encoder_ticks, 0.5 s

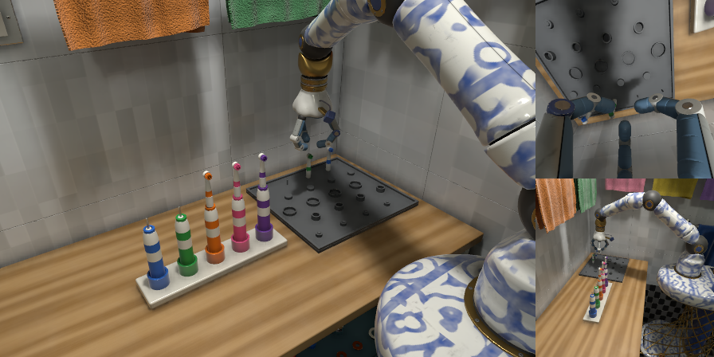R joints -1 49 -20 72 17 59 -64, 635 -109 141, 5 -1 -100, 72 69 3, 30, tips 0 -23 132, 20 12 132, -20 12 133. Torso joints 578. Base. Camera -53 477 567, 72 -48 -50, -56 -83 -2
2041,2606,1826,2865,2240,2718,1315,30,0,-23,132,20,12,132,-20,12,133,578,0,0,2048

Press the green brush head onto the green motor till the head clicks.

2131,2817,1842,2534,2245,2822,1321,30,0,-23,132,20,12,132,-20,12,132,578,0,0,2048
